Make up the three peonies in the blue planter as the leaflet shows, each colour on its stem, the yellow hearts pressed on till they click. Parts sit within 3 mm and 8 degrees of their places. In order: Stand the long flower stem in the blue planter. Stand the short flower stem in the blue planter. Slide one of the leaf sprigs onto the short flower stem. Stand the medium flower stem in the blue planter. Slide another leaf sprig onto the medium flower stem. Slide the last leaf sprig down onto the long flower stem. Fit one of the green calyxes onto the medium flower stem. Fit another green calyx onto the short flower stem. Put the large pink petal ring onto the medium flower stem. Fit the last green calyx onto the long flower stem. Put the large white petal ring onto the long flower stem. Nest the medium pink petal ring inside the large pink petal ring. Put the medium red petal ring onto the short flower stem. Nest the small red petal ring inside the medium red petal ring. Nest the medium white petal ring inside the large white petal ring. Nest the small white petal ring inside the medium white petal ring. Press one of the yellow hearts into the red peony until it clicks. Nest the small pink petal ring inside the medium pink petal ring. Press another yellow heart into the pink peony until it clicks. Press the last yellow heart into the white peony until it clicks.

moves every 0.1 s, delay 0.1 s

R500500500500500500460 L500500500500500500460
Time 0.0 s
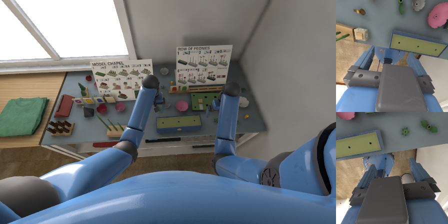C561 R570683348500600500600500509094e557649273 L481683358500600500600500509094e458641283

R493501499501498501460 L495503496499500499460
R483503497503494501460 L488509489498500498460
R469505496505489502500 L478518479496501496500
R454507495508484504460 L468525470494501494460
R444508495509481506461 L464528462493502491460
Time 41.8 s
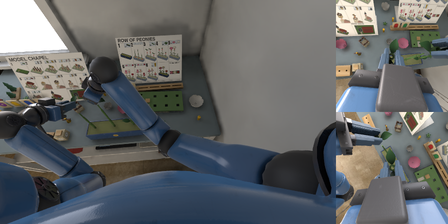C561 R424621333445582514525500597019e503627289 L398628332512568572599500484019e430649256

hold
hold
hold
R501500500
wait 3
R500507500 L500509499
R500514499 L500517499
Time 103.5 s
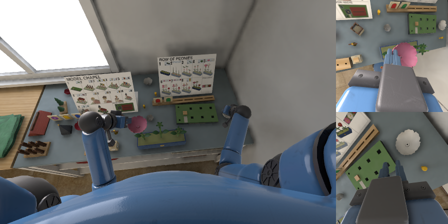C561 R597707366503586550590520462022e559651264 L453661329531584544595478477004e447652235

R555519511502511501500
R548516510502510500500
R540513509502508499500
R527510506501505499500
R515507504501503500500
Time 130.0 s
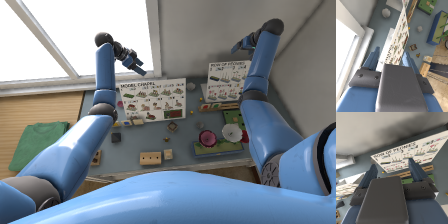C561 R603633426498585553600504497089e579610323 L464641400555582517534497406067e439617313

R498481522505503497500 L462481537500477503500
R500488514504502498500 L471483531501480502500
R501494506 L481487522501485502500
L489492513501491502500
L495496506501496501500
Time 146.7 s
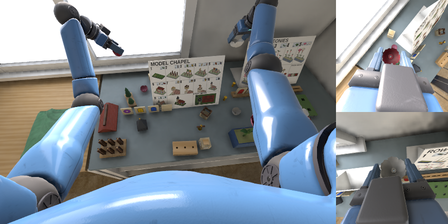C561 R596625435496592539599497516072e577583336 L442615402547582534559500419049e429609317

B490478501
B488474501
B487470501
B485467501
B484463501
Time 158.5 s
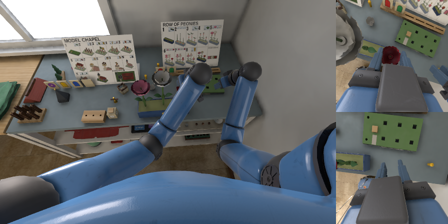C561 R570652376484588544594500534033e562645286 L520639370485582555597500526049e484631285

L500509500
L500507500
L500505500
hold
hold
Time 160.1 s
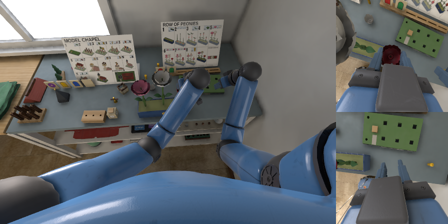C561 R570652376484588544594500534033e562645286 L520644370486582555597500526049e482633284

hold
hold
L500497500500500500507
L500487500
L500475500500501500500
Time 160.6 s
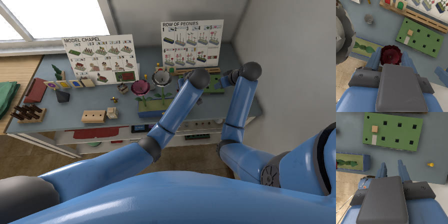C561 R570652376484588544594500534033e562645286 L520644371486582555597500526058e482633284

L501459502500504499500
L502446505501507497500
L499445510501512497500
L495451515501518498500
L488463522501522500500
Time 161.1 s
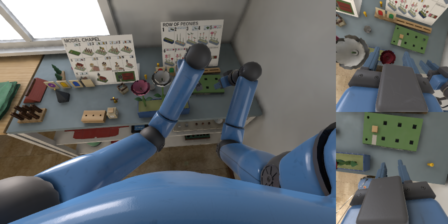C561 R570652377484588544594500534033e562645286 L520619374497582558599496510067e486626292

L481476527501525503500
L474492530501527505500
L469506532501527506500
L464520532500526506500
L461530530499525505500
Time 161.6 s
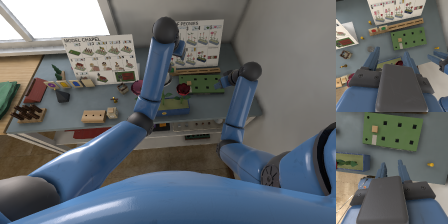C561 R570652376484588544594500534033e562645286 L507613390519582554592504462067e475620304

L460537525498523504500
L460542521498520502500
L462545516498517501500
L462547511498515500500
L464549506499513498500
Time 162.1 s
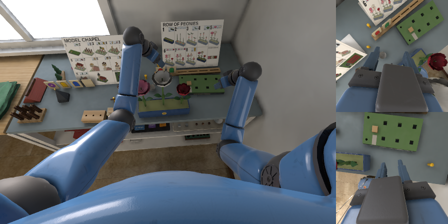C561 R570652376484588544594500534033e563645286 L485635402534585541570506429067e457622308

L466550503499511497500
L471545500499508497500
L477538498499505498500
L485528497499503499500
L492517498499502499500
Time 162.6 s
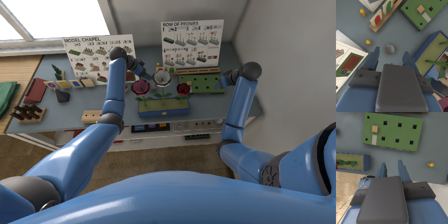C561 R570652376484588544594500534033e563645286 L470660403544584532558501418067e446626306

L497508499
hold
hold
hold
L504509502502500498500
L508521505503500496500
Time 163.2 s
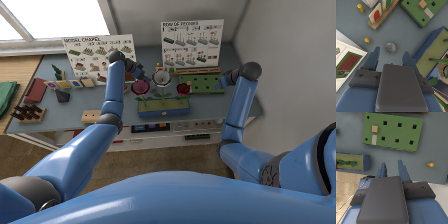C561 R570652376484588544594500534033e562645286 L468663403545584531557500418067e444626305

L510529507504500494500
L511531508506500492500
L510531506507500491500
L508528505507499490500
L505524503505499492500
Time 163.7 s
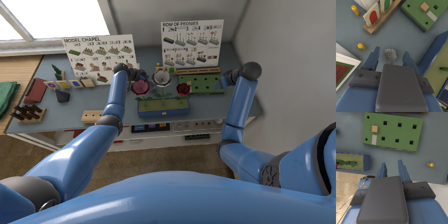C561 R570652376484588544594500534033e562645286 L474678406555575538556500417067e444627304

L502520502504500495500
L501517501
L500514500501500499500
L500507500
L500502500
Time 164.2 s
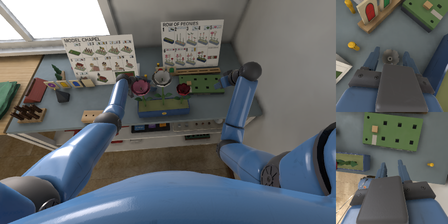C561 R570652376484588544594500534033e562645286 L475689407561567542557500418067e443625307

hold
L500500499500500500460
L500500499500500500460
L500500500500500500460
hold
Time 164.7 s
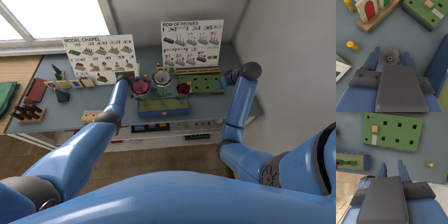C561 R570652376484588544594500534033e562645286 L475690407561567542557500418067e443624307

hold
L500499500500500500460
L500499499500500500490
L500499499500500500490
L500500500500500500490
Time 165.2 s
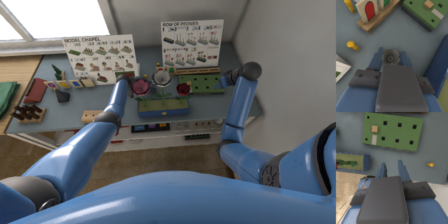C561 R570652376484588544594500534033e562645286 L475690407561567542557500418050e443624307

hold
hold
hold
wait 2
L500489500
L499476500
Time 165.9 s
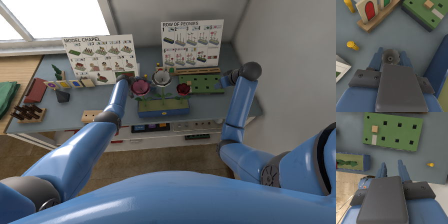C561 R570652376484588544594500534033e562645286 L475689407561567542557500418050e443624307

L499462499499500501500
L499450499498500502500
L499444497497499504500
L498442495496498506500
L498442491496496508500
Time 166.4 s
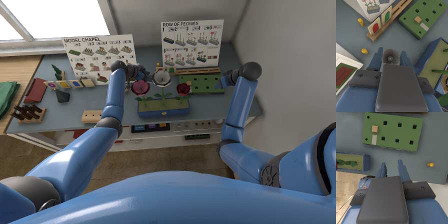C561 R570652376484588544594500534033e563645286 L474664407557571541558500419050e444628303

L500442488496494508500
L502443485496491508500
L504444482497488508500
L508446478499485506500
L512449474501483505500
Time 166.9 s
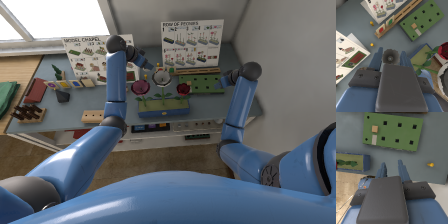C561 R570652376484588544594500534033e563645286 L475633398538581545571505430050e448628304

L516453470502482502500
L521457467504481499500
L525463463506481496500
L527470462507483493500
L527478465507486491500
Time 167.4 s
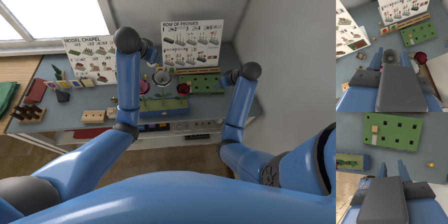C561 R570652376484588544594500534033e562645286 L485610380520576562591508460050e460629300

L524487470507490492500
L517495479505494494500
L510500488503497496500
L505502495502499498500
hold
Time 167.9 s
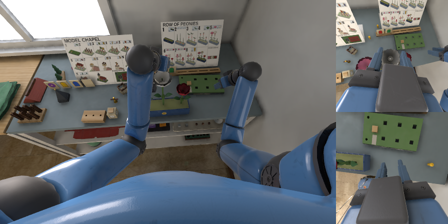C561 R570652377484588544594500534033e562645286 L494605368519567571596500473050e467635290

hold
hold
L500508500
L500517500
L500520500
L500518500
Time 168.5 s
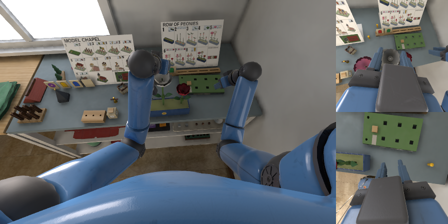C561 R570652376484588544594500534033e562645286 L495609368520567572596500473050e466637287

L500515500
L500511499
L500508500
L500507500
L500504500
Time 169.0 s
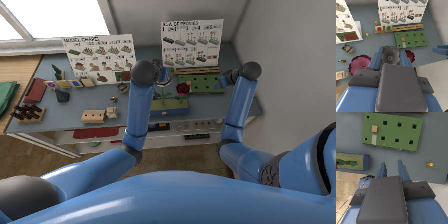C561 R570652376484588544594500534033e562645286 L495617368520567572596500473050e464641281

hold
hold
R503497503499504501500 L500501499
R506494507497509502500 L500503499500500500510
R509494513495515503500 L500502500500500500508
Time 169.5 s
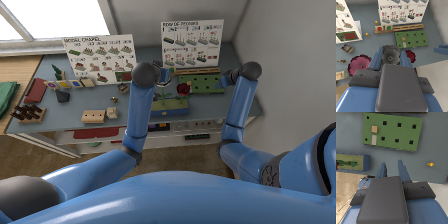C561 R570652377484588544595501532033e563644287 L495618368520567572596500473050e463642281

R512495518493520504500
R514497521493523504500
R515498523493525504500
R515498523493526504500
R515498523494526504500
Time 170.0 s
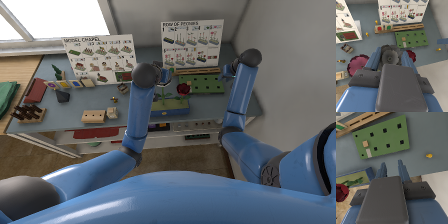C561 R577650387493593537599510494033e565637299 L495619368520567572596500473060e463642280

R514499523494526503500
R514499522494526503500 L500498500
R514498522495526502500 L500492500
R514498522496527501500 L498485500500500500509
R514499521496527501500 L491483502500501500500
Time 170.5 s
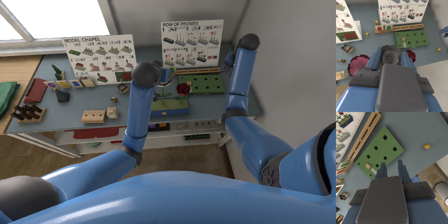C561 R585649400503596526583512445033e567626313 L495617368520567572596500473058e463641281

R514499519496526500500 L480487504500503501500
R513498518496527499500 L464492506501505503500
R512498517497527499500 L449497508500506506500
R512499515498526498500 L440506508498506507500
R512499512498526497500 L439513507497505507500
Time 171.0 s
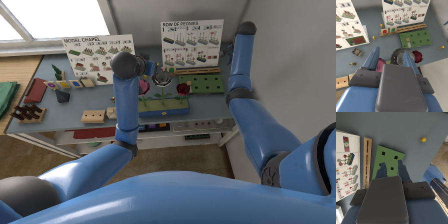C561 R592649411514598514544506411033e569610326 L479612371521568570594505467067e457639287

R510499509498523497500 L441522504494503508500
R508499505499519497500 L443528502492501508500
R505500502499513498500 L447534501490498506500
R503500500499508499500 L452539500489496505500
L464541499491496503500
